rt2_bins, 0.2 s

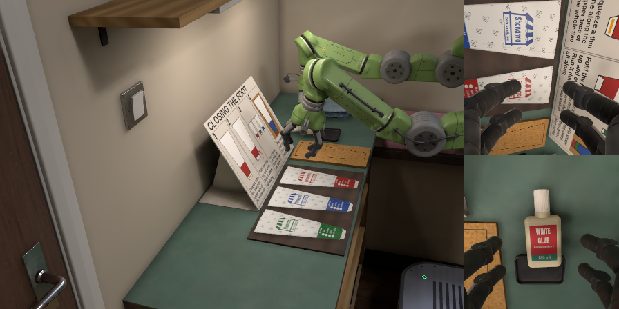R 618 -207 874, -3 0 -100, 2 -100 0, 84, tips 18 -50 146, 18 50 146, -18 50 146, -18 -50 146. L 560 202 934, 27 -16 -95, 96 4 27, 45, tips 18 30 147, 18 -30 147, -18 -30 147, -18 30 147. Base. Camera 282 1422 1572, 33 -82 -46, -94 -34 -6

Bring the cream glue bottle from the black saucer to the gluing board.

0 128 127 127 128 128 128 85 128 128 128 128 128 128 128 128 128 128 128 128 128 127 128 128 128 128 164 128 128 128 128 128 128 128 128 128 128 128 128 128 128 128
